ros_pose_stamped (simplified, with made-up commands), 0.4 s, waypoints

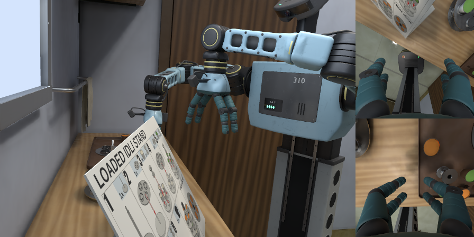R 354 -384 100, 2 -1 -100, -51 -86 0, 34, tips 19 -25 131, 19 25 130, -19 25 131, -19 -25 131. L 408 -58 246, 0 0 -100, 0 -100 0, 112, tips 19 66 131, 19 -66 131, -19 -66 131, -19 66 131. Base. Camera 1002 455 386, -67 -72 -17, -74 67 7
right_pose: {position: {x: 0.3539, y: -0.3845, z: 0.1002}, orientation: {x: 0.964, y: -0.267, z: 0.013, w: 0.002}}
right_gripper: {position: 0.0338}
right_thumb: {thumb_x: 0.0190, thumb_y: -0.0250, thumb_z: 0.1305}
right_index: {index_x: 0.0186, index_y: 0.0250, index_z: 0.1304}
right_middle: {middle_x: -0.0186, middle_y: 0.0249, middle_z: 0.1306}
right_ring: {ring_x: -0.0186, ring_y: -0.0249, ring_z: 0.1308}
left_pose: {position: {x: 0.4075, y: -0.0584, z: 0.2458}, orientation: {x: -1.000, y: 0.000, z: 0.002, w: 0.001}}
left_gripper: {position: 0.1117}
left_thumb: {thumb_x: 0.0186, thumb_y: 0.0661, thumb_z: 0.1310}
left_index: {index_x: 0.0186, index_y: -0.0661, index_z: 0.1311}
left_middle: {middle_x: -0.0186, middle_y: -0.0661, middle_z: 0.1311}
left_ring: {ring_x: -0.0186, ring_y: 0.0661, ring_z: 0.1310}
base: {forward: 0.0000, left: 0.0000, turn_left: 0.000}

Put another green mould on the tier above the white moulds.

right_pose: {position: {x: 0.2660, y: -0.4377, z: 0.0718}, orientation: {x: 0.969, y: -0.249, z: 0.000, w: -0.001}}
right_gripper: {position: 0.0334}
right_middle: {middle_x: -0.0186, middle_y: 0.0247, middle_z: 0.1306}
right_ring: {ring_x: -0.0186, ring_y: -0.0252, ring_z: 0.1307}
left_pose: {position: {x: 0.4076, y: -0.0581, z: 0.2459}, orientation: {x: -1.000, y: 0.000, z: 0.001, w: 0.001}}
base: {forward: 0.0000, left: 0.0001, turn_left: 0.000}
